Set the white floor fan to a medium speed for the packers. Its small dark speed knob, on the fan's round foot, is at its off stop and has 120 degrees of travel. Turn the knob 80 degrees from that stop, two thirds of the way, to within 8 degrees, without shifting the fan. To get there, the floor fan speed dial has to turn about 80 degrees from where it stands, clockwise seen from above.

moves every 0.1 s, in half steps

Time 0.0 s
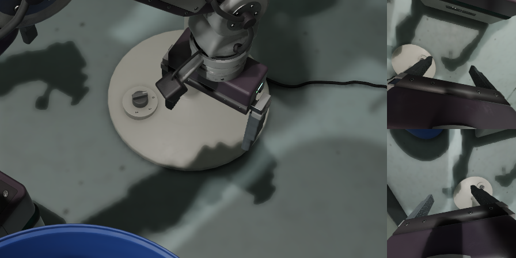C563 R516692349500600500415500553110e472584325 L435703400500600500415500553110e396589379

R500498500500500500496 L500498500
R496502507500502500500
R490512515500506500489
R481526532500512500500
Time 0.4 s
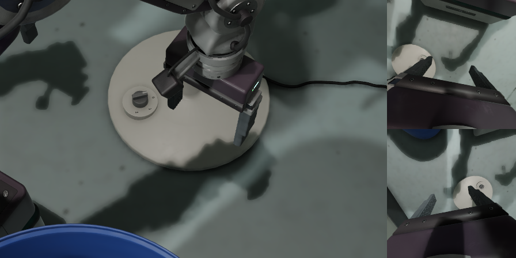C563 R515694350500600500416500555096e472585327 L435703400500600500415500553110e396589379

R472540552500518500486
R465552567501524499500
R459562578501528499487
R454568583501530499500
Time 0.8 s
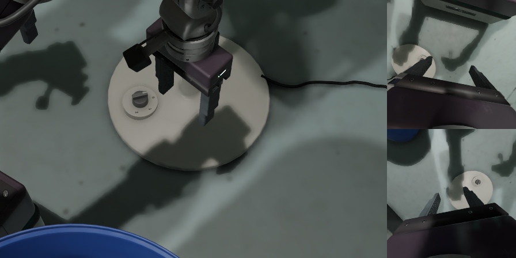C563 R507707366500600499428501570069e472591337 L435703400500600500415500553110e396589379

R454572583503532500486
R456574584503532500500
R457576583503532500500
R457578580503530500500
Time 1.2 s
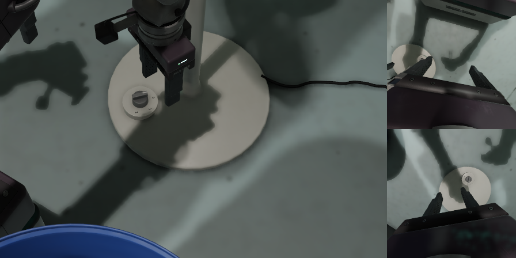C563 R498721381500600499444501583055e471604350 L435703400500600500415500553110e396589378

R460582577503530500500
R463584571501530499500
R468584562501530499497
R474580548503524500500
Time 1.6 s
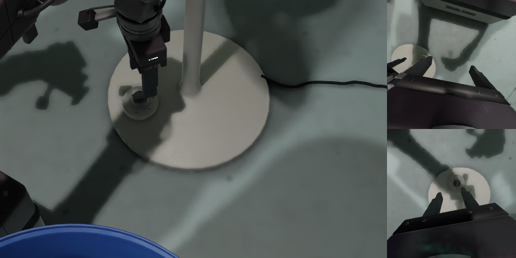C563 R490741397500600499466501594055e467623361 L435703400500600500415500553110e396589378

R482572534503514500500
R490556521503506500500
R496538510
R500520506
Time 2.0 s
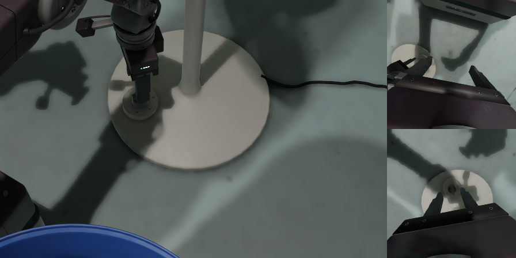C563 R488752401500600499470501596052e465637364 L435703400500600500415500553110e396589378

hold
hold
hold
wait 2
R500496500
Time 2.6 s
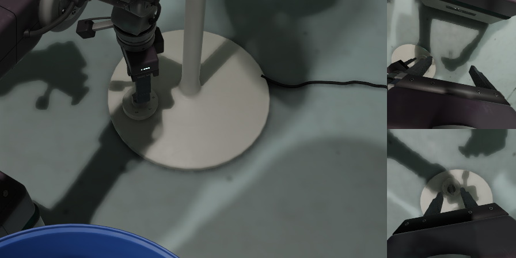C563 R488752401500600500470500595052e465638364 L435703400500600500415500553110e396589379

hold
hold
R499500499500502500472
R501510499
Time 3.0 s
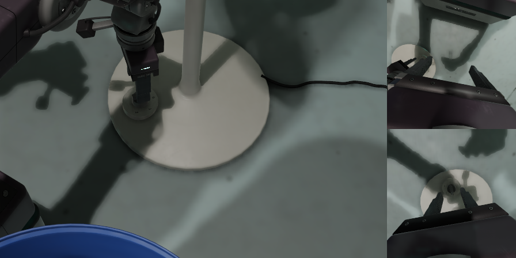C563 R488752401500600500471500596043e465637364 L435703400500600500415500553110e396589379

R501522499501502499500
R500528500
R500528500500502500500
R500526500
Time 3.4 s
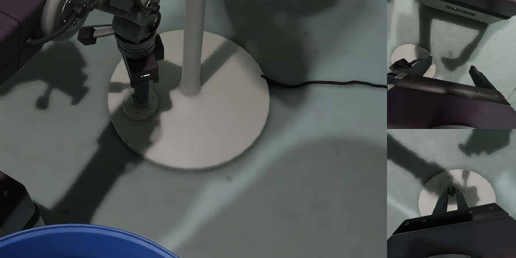C563 R488757401500600500472500596024e465643363 L435703400500600500415500553110e396589379

R500520500
R501512501
R500506500
R500502500
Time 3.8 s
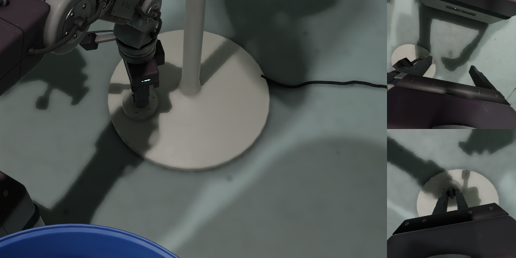C563 R488761401500600500472500596024e465647363 L435703400500600500415500553110e396589379

hold
hold
R500498500501500499476
hold
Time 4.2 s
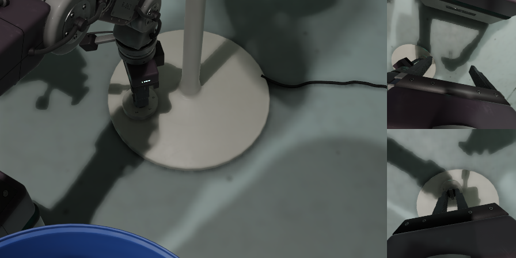C563 R488762401500600500472500596024e465647363 L435703400500600500415500553110e396589379

R500498500500500500500
hold
hold
hold
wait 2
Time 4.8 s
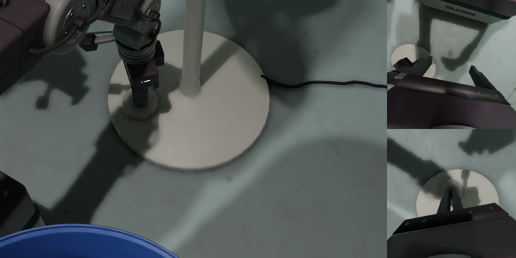C563 R488762401500600500472500596009e465647363 L435703400500600500415500553110e396589379

R500498500500514500500
R500498500500532500500
R500498500500554500500
R500498500500570500500
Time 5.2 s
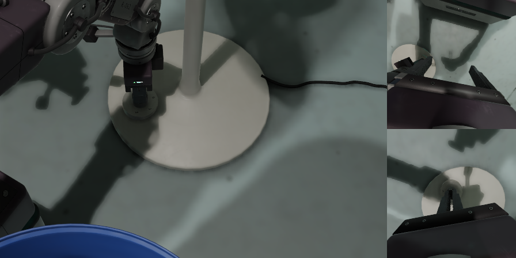C563 R488762401500600500494500600009e465648363 L435703400500600500415500553110e396589379

R501498499500580500500
R501498499500582500500
R501498499500584500500
R500498500500584500500
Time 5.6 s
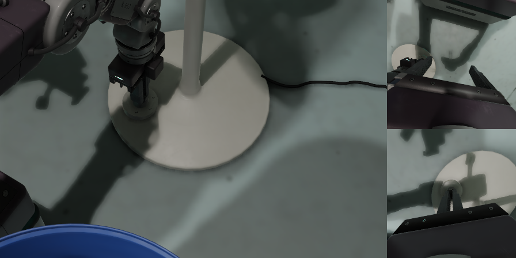C563 R488762401500600500558500581009e465648363 L435703400500600500415500553110e396589379

R500498500500578500500
R500498500500568500500
R501498499500552500500
R501498499500534500500
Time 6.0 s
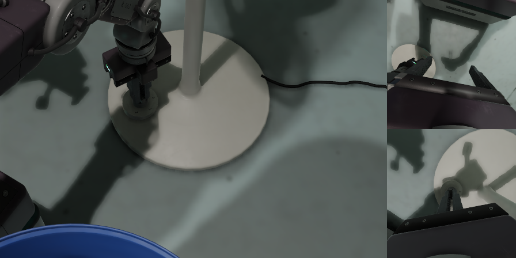C563 R488762401500600500588500548009e465648363 L435703400500600500415500553110e396589379

R501498499500516500500
hold
hold
hold
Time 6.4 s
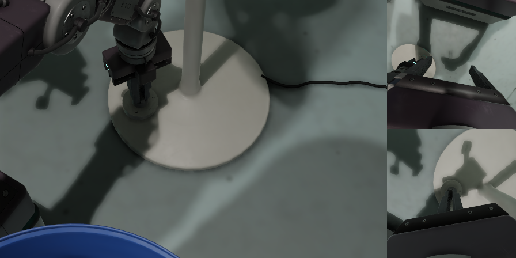C563 R488762401500600500590500544009e465648363 L435703400500600500415500553110e396589379

R500498500500500500515
hold
hold
hold
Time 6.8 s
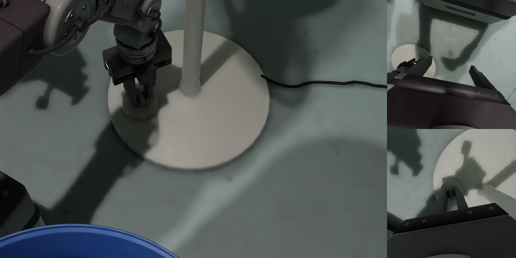C563 R488762401500600500590500544024e465648363 L435703400500600500415500553110e396589379

R499496499500498500508
R499486499
R499472499501500499518
R497452500
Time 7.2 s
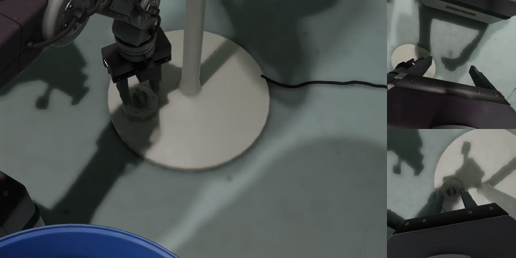C563 R488758401500600501590499544050e465644363 L435703400500600500415500553110e396589379

R492436497500500500521
R487424495
R483420494499500501504
R476422492
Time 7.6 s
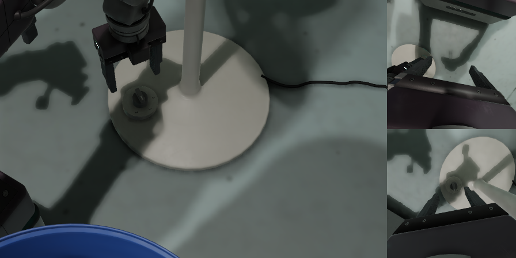C563 R485742400501600501590499544075e464628364 L435703400500600500415500553110e396589379

R475428491
R479442492
R483460494
R489480497
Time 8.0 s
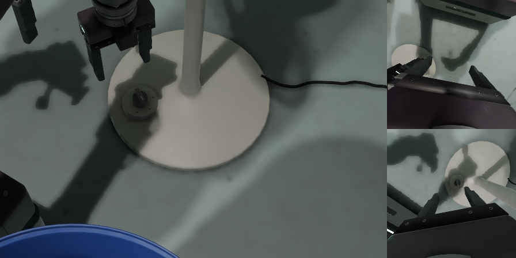C563 R481732399500600501590499544075e461615362 L435703400500600500415500553110e396589379

hold
hold
hold
hold
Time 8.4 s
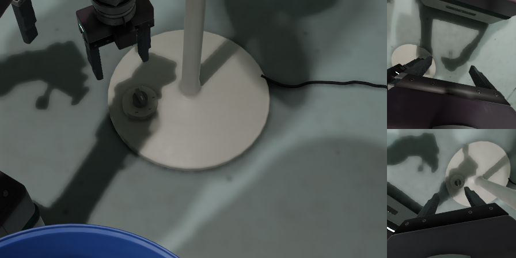C563 R481732399500600500590500544075e461615362 L435703400500600500415500553110e396589379

hold
hold
hold
hold
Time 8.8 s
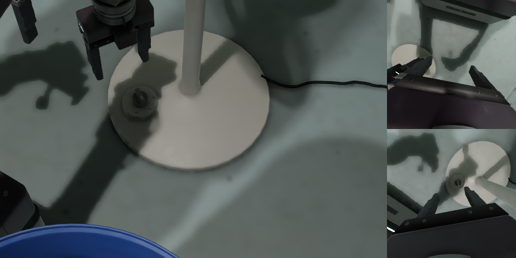C563 R481732399500600500590500544075e461615362 L435703400500600500415500553110e396589379

hold
hold
hold
hold
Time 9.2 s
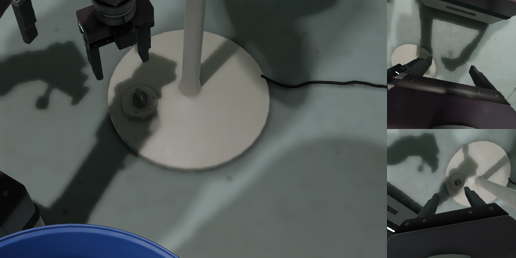C563 R481732399500600500590500544075e461615362 L435703400500600500415500553110e396589379

hold
hold
hold
hold
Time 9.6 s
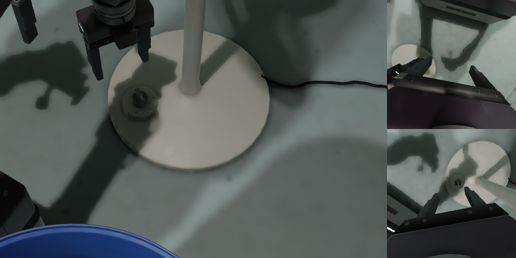C563 R481732399500600500590500544075e461615362 L435703400500600500415500553110e396589379

done
